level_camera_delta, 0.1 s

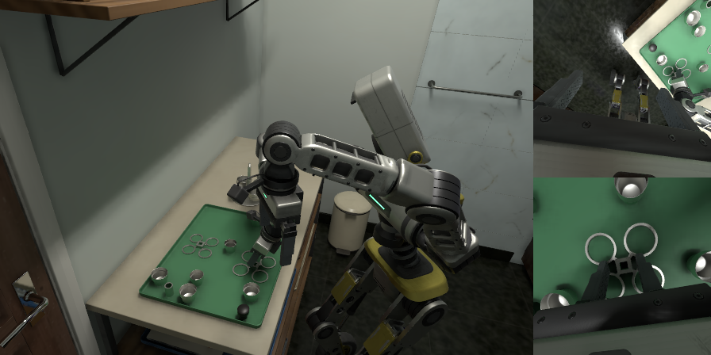R -1 825 856, -36 92 15, 38 0 92, 40. L 37 467 540, 0 100 0, -33 0 95, 110. Base. Camera 869, 2 52 86, 100 -5 0

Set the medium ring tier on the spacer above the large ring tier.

R500518500500500500500 L500500500 B500500500
